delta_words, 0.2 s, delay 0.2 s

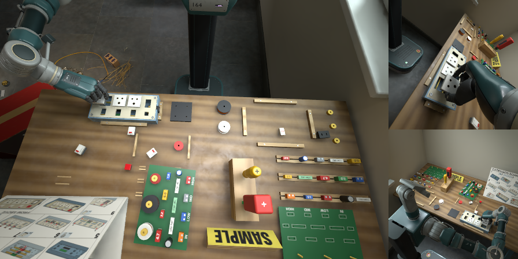R -352 578 326, -1 100 -2, 100 1 -9, 27, tips 15 19 124, 15 77 126, 7 45 63, -10 43 56, -22 42 51. Base. Camera 667, 0 95 33, 100 -1 0

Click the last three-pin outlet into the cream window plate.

R right 3 down 14 away 10 ccw 2 close 15t501518497i502482497m500500500r500500500l501499500 B500500500
